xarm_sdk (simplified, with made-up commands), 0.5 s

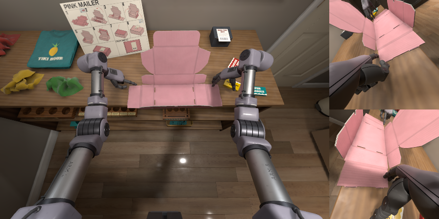R 613 -349 888, -15 -18 -97, 45 86 -23, 96, tips 15 -12 123, 26 105 124, 5 108 125, -16 106 122, -40 102 103. L 630 279 858, -3 16 -99, -26 95 16, 0, tips 42 -84 85, 30 -144 96, 5 -40 64, -11 -37 58, -27 -36 55. Base. Head 0 69. Camera 217 0 1526, 36 0 -93, 0 -100 0
right.set_servo_cartesian([613.5, -349.5, 888.4, -166.8, -2.4, 151.6])
right.set_gripper_position(850)
right.move_thumb(15.2, -11.8, 123.1)
right.move_index(25.9, 105.4, 124.0)
right.move_middle(5.0, 107.5, 125.0)
right.move_ring(-16.1, 106.1, 121.9)
right.move_little(-39.8, 102.2, 103.1)
left.set_servo_cartesian([629.8, 279.0, 858.3, 170.6, 0.6, -164.8])
left.set_gripper_position(0)
left.move_thumb(41.7, -83.7, 84.9)
left.move_index(30.4, -144.0, 95.9)
left.move_middle(5.0, -40.4, 63.8)
left.move_ring(-11.2, -37.1, 58.4)
left.move_little(-26.9, -36.3, 54.7)
base.move(0.0, 0.0, 0.0)
head.move(0.1, 68.7)

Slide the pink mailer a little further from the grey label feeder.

right.set_servo_cartesian([597.9, -348.1, 884.5, -166.0, -3.2, 151.7])
right.move_thumb(14.8, -12.0, 123.2)
right.move_index(26.0, 105.0, 124.3)
right.move_middle(5.0, 104.4, 126.1)
right.move_ring(-16.0, 106.1, 121.9)
right.move_little(-40.2, 102.2, 102.7)
left.set_servo_cartesian([618.6, 281.4, 855.5, 169.9, 0.0, -170.6])
left.set_gripper_position(1)
left.move_thumb(41.5, -83.0, 84.6)
left.move_index(29.4, -138.0, 103.1)
left.move_middle(5.0, -39.8, 64.3)
left.move_ring(-11.0, -37.1, 58.4)
left.move_little(-27.2, -36.3, 54.7)
base.move(-0.1, -0.1, 0.0)
